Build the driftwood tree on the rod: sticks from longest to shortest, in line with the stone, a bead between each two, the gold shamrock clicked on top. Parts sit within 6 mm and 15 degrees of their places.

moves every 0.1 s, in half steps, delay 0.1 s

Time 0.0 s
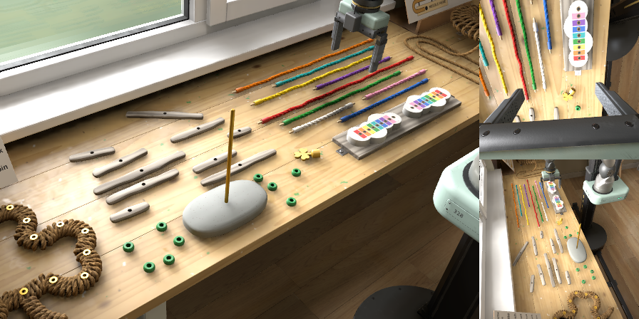C541 R576661534500600500562500422110e627552478

hold
B503500498
B510500495
B519500489
B529500484
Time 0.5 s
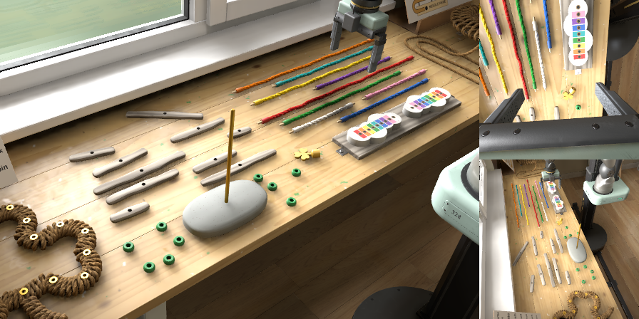C541 R574661533500600500561500421110e625552477

B538501479
B545502474
B552502470
B558504467
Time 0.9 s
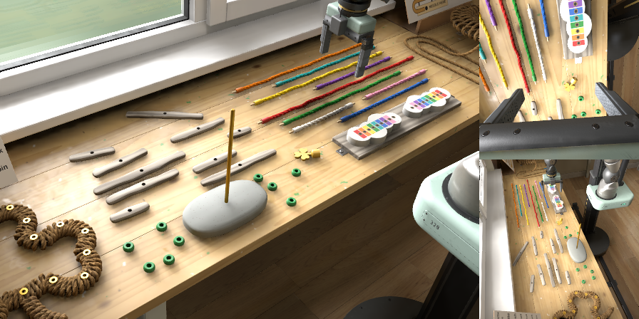C541 R566661527500600500556500417110e614552469

B563506465
B565508463
B566510462
B566512463
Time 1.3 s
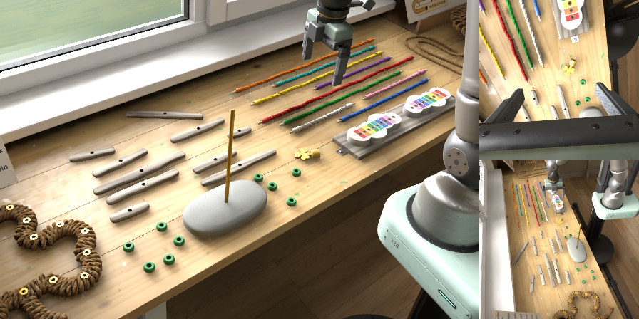C541 R553661517500600500546500411110e595552454

B565514464
B562515464
B557515466
B551515470
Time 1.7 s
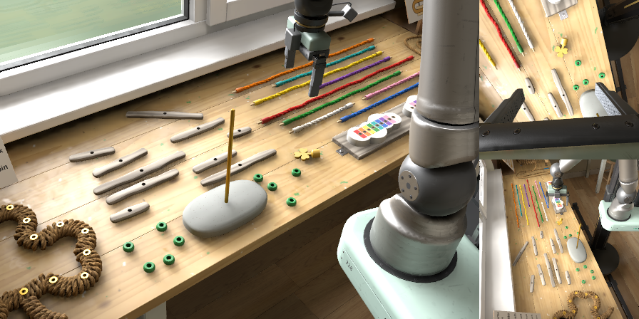C541 R539661504500600500535500406110e571552435

B544515474
B537513478
B529510482
B520508487
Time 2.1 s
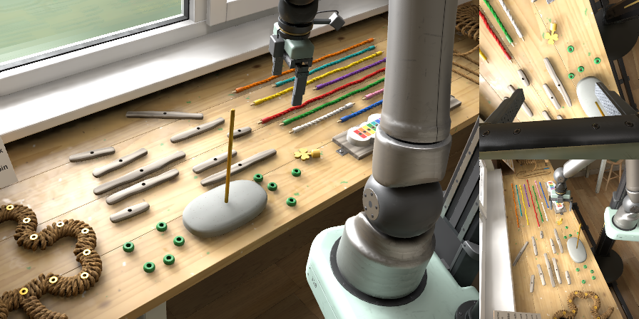C541 R533661497500600500529500404110e561552427

B511505493
hold
hold
hold
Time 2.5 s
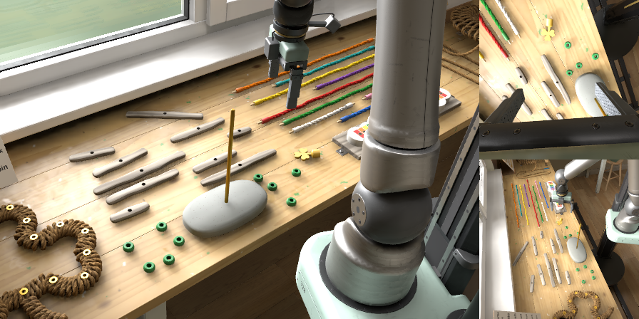C541 R531661495500600500527500404110e556552424

hold
hold
hold
R478512496502496494460
R453526492503492488460
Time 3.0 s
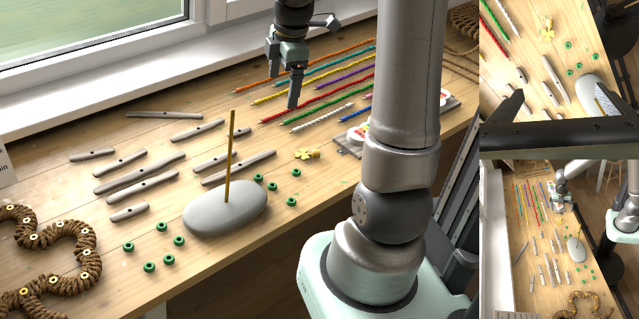C541 R531661495501600500527500404109e556552424

R433536488507490483460
R425540486508488479462
R415544484508488477500
R411546483510488478500
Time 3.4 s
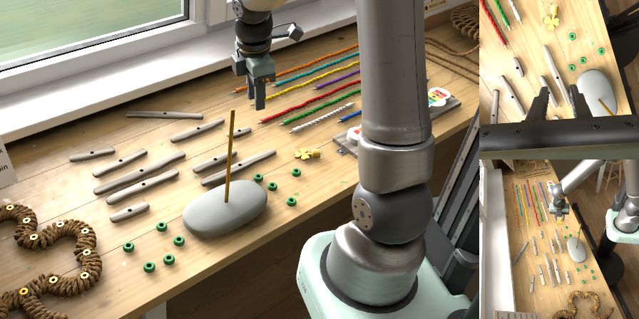C541 R516669492514599505535500406032e548555428

R410546482510486478500
R410548482510486478500
R409548484512486478500
R411548483511488480500
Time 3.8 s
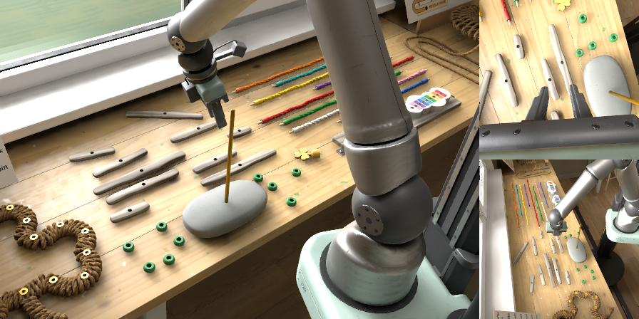C541 R495680489530594514545500410032e530563434

R411548483511488480500
R409548484514486479500
R410546482514486479500
R411546483513486481500e416578490
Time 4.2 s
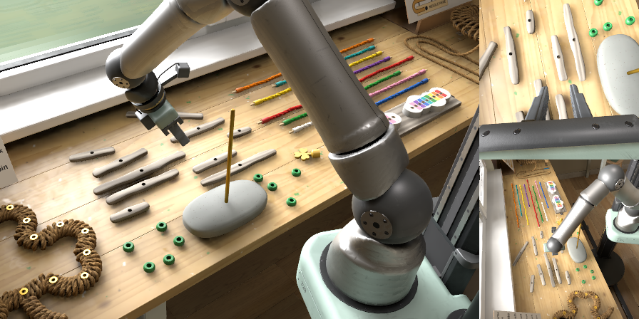C541 R473692485544585528554500416032e504581433

R415546486513486483500
R419544485515488483500
R431536486512490485500
R447528490509490488500
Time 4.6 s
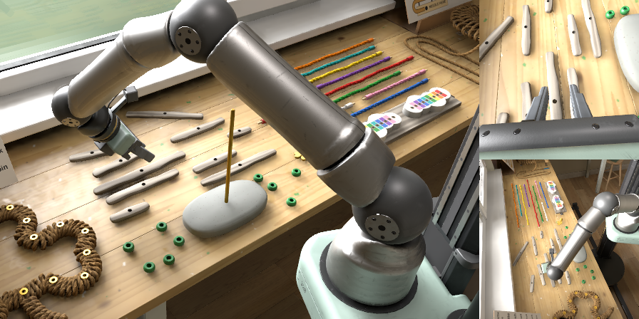C541 R457700482551576539561500421032e491594431

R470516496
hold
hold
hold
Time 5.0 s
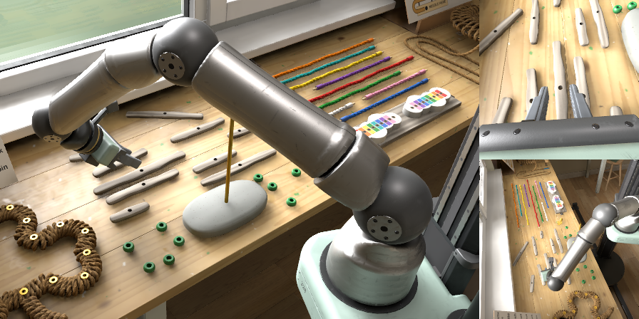C541 R452703481553573543563500423032e485603428

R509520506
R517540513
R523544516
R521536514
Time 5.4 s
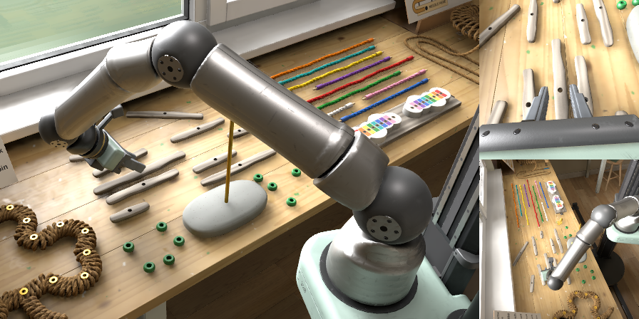C541 R454709483553573543563500423032e485605429

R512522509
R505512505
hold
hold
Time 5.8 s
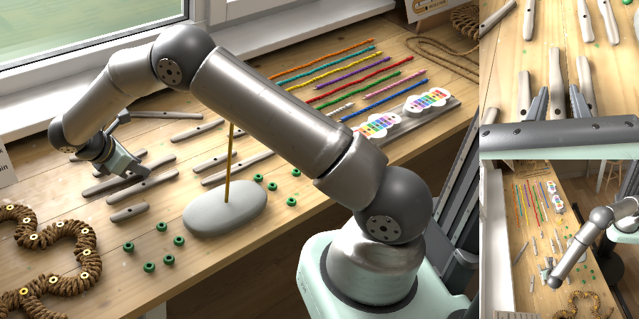C541 R456713485553573543563500423032e484607431

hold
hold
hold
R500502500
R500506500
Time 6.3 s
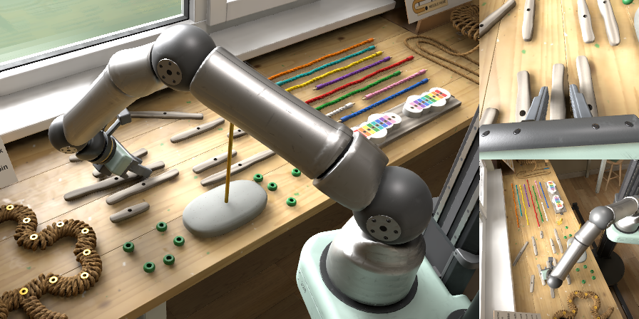C541 R457713485553573543563500423032e484607431

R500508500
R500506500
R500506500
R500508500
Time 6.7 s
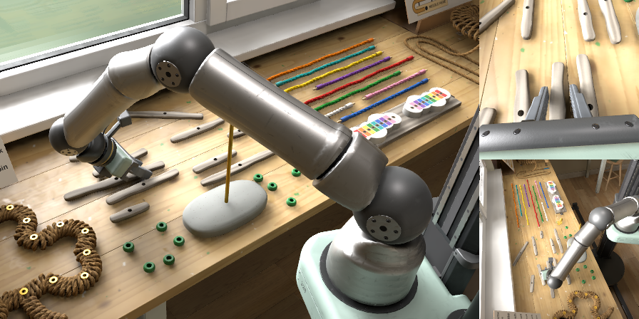C541 R457714485553573543563500423032e484608431

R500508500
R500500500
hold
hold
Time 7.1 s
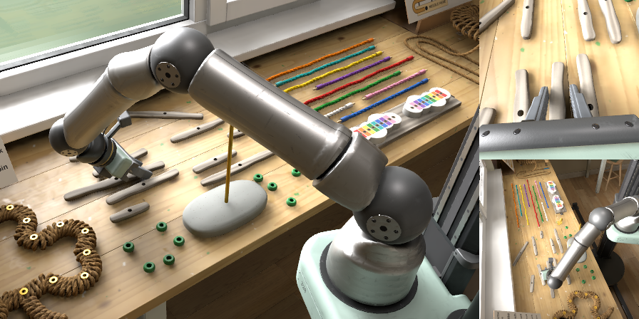C541 R457714485553573543563500423032e484608431

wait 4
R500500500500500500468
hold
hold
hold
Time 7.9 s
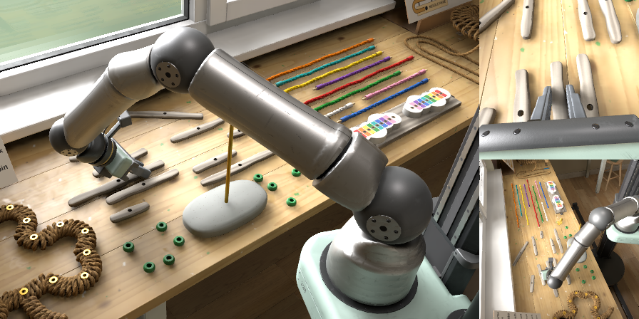C541 R457714485553573543563500423022e484608431

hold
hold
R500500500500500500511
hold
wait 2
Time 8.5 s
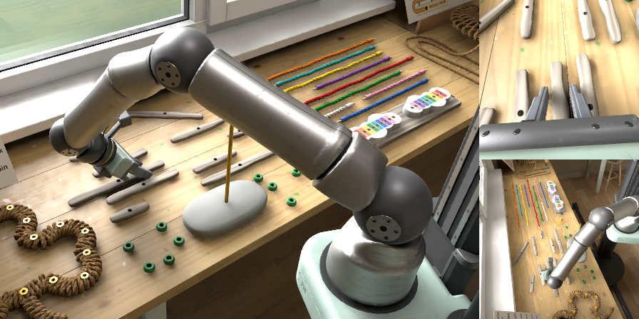C541 R457714485553573543563500423032e484608431

R495494497
R487484488
R473472476
R459464467
R451466458
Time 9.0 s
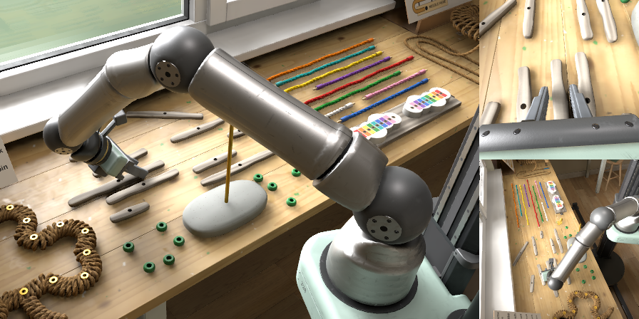C541 R453711482553573543563500423032e484607429

R448472455
R452478461
R468484473
R483490485
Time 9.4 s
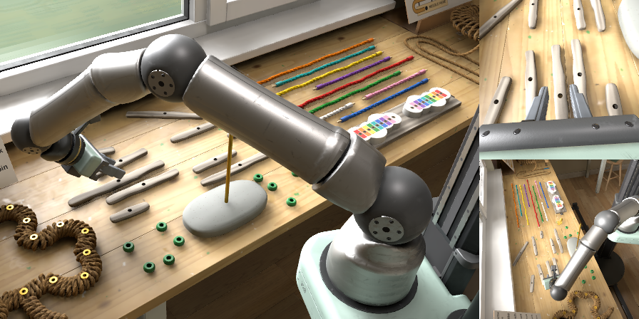C541 R443704473553573543563500423032e481608424

R493496496
hold
R500500500
hold
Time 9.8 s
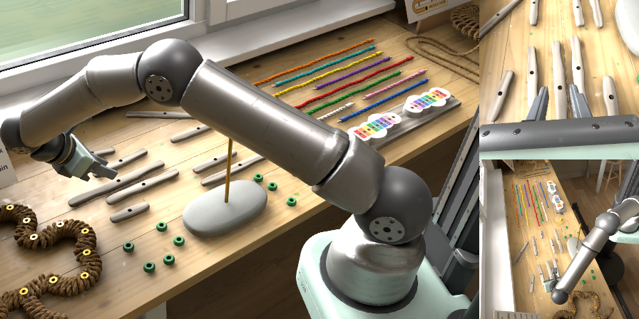C541 R440703471553573543563500423032e480609423

R505512505
R515534514
R520548518
R517544515
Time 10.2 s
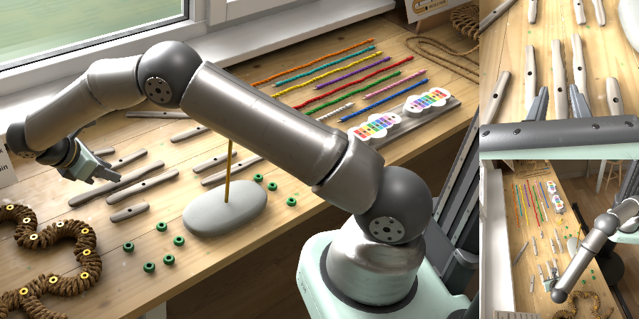C541 R443709473553573543563500423032e480612424

R512530511
R509520506
R505510503
hold
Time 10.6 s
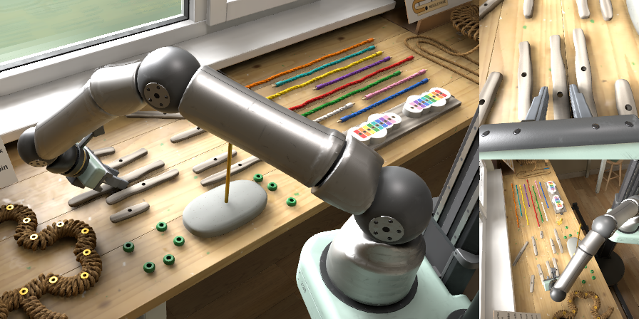C541 R445714475553573543563500423032e480614425

hold
R500500500500500500468
hold
hold
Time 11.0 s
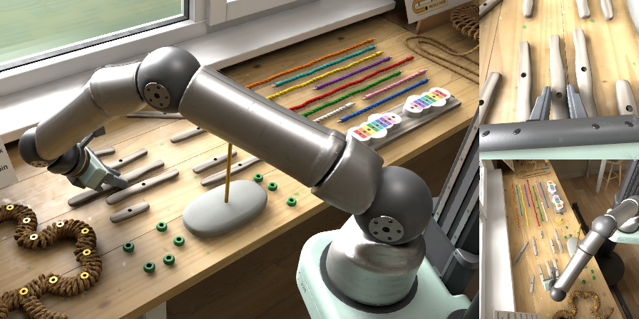C541 R445714475553573543563500423024e480614426

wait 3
R491482494
R487460486
R500442484
R523432483
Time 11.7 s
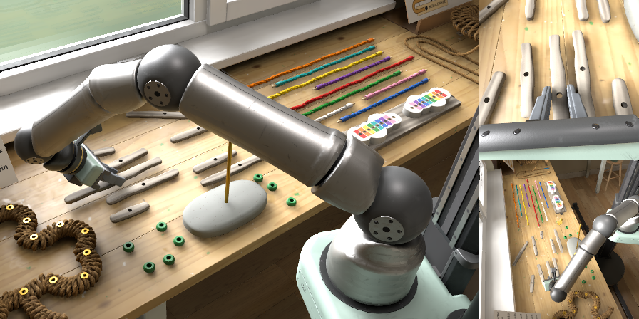C541 R443710474553573543563500423024e480612424

R541422484
R554418485e548410492
R561416487
R568414487501500498500
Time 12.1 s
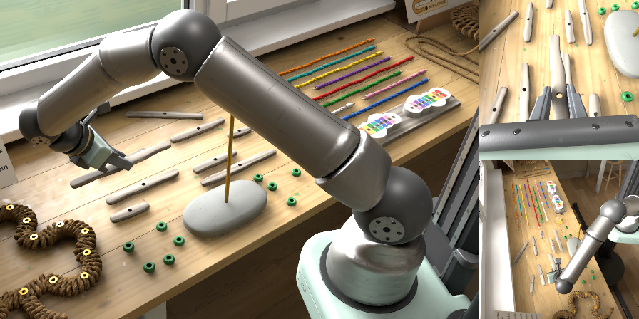C541 R451694470552573543564500423024e488594422

R570416485
R571418488
R573418490
R575418489
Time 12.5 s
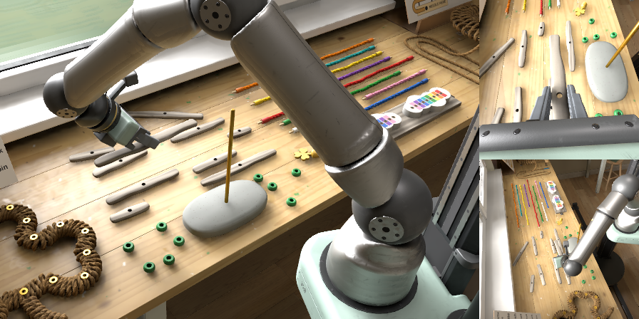C541 R466675467552573544564500423024e502575417

R575420489
R575420491
R573422490
R569428491500500500500
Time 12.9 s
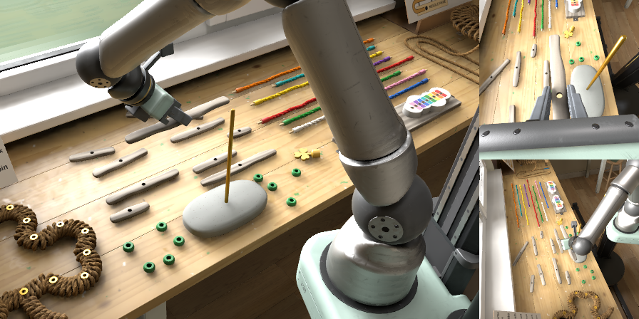C541 R483658465552573544564500423024e520561412

R555442494
R540458496
R526474496
R515484498
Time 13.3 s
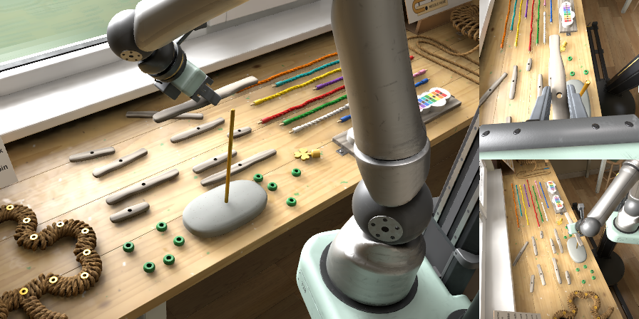C541 R495645463552573544564501423024e535553407

R506492500
hold
hold
R518502488
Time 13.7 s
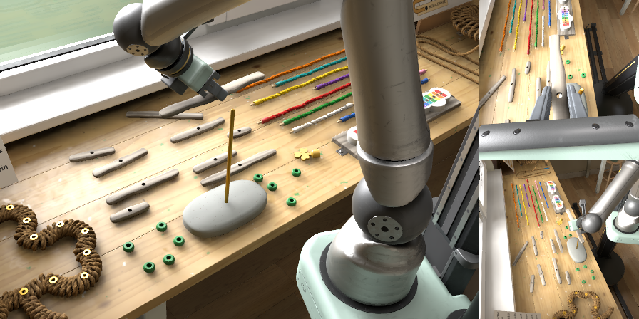C541 R497643463552573544564500423024e537552406

R538502475
R540502473
R530504481
R517506490
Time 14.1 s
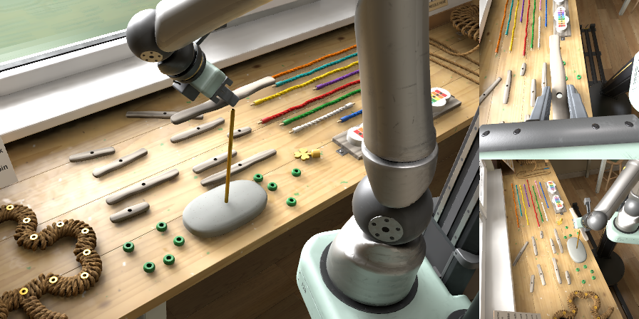C541 R503643459552573544564501423024e543551403

R507508496
R500512500
R500516500
R500524500
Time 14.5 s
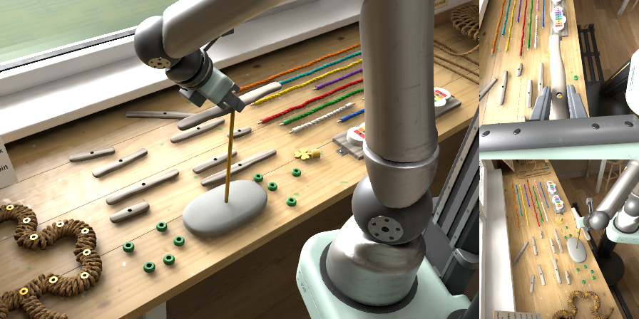C541 R506645457552573544564500423024e543550403

R500536500
R500554500
R500570500
R500582500
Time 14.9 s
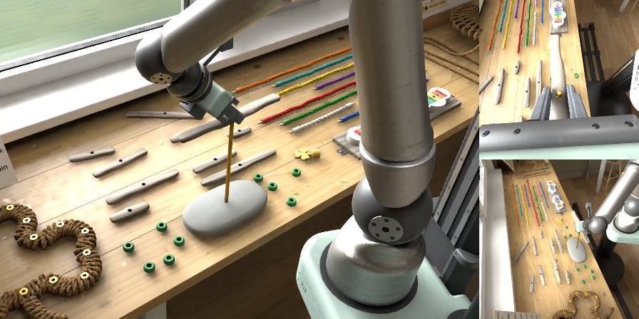C541 R506653457552573544564500423024e539552405

R500588500
R500592500e436532531
R498594499
R500594500
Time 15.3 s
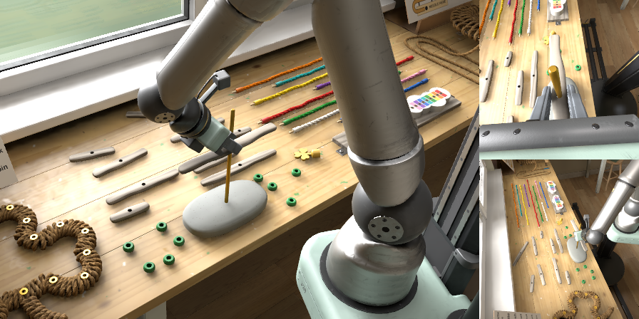C541 R506675457553573544564500423024e521560412

R498592499
R498590499
R500586500
R500572500
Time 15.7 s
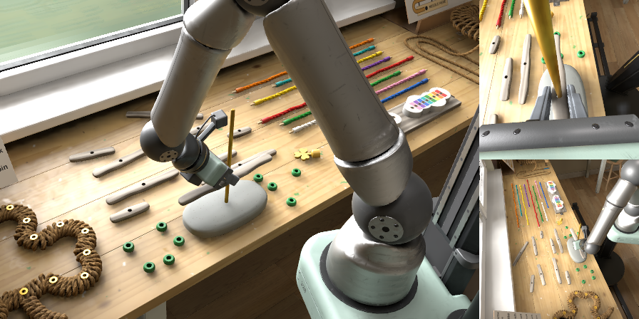C541 R506693457553573544564500423024e509568415

R500552500
R500528500
R500514500500498500513
hold
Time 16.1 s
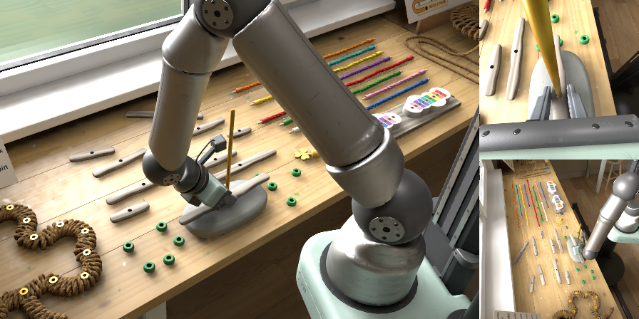C541 R506705457552573544564500423024e500576418

hold
hold
hold
hold
R488486491
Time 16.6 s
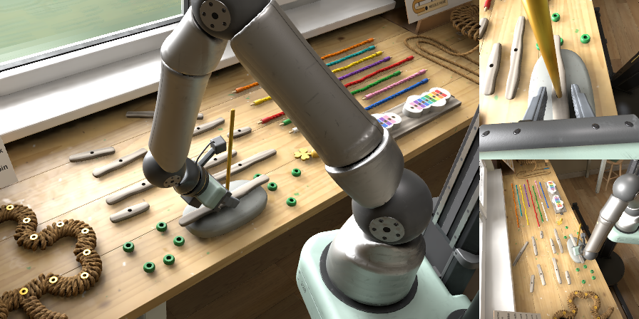C541 R506706457552573544565500424037e500577417

R476472481500502500500
R471470476500514500500
R472478474500526500495
R470484471500532500500
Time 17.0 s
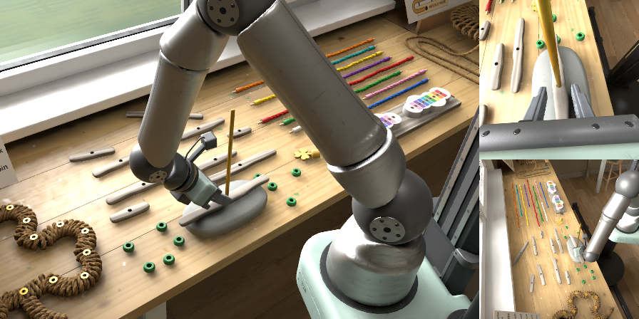C541 R501700453555573541559500419037e502574416

R469488469498536499500
R469490469498538499500e491514518
R469492467500538500500e491516518
R468494465500538500500e489516512
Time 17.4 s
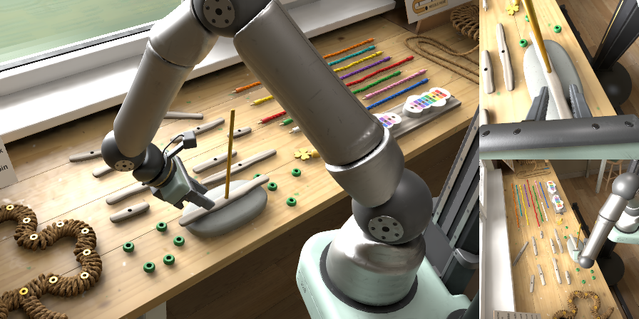C541 R494698447564573524535500406032e501576418

R468496465500538500500
R468496463500538500500
R469498461500540500500
R467502460500540500500
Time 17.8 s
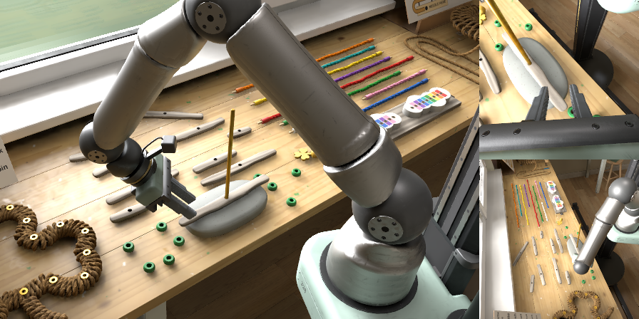C541 R487697438568573505507500400032e498580420

R467504460500538500500
R469508461498538499500
R470512465498538499500
R473518468500538500500
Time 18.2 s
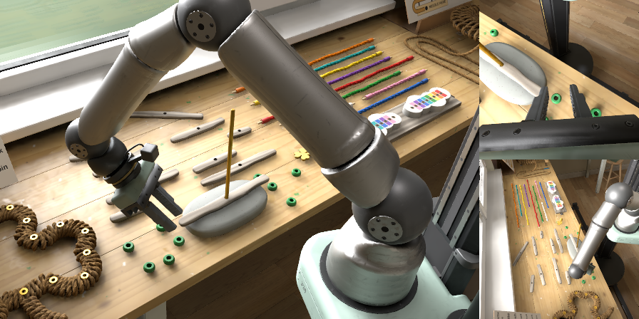C541 R480698430567573484477500403032e495584422

R477522471500538500500
R481520476500534500500
R484518481499528502500
R490510489499516502500
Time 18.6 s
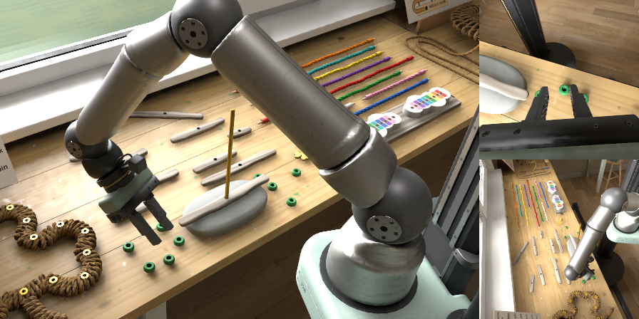C541 R474702424560573468452500412032e493588425

R497504497500506500500
R500500500
hold
R502504499
R512522493
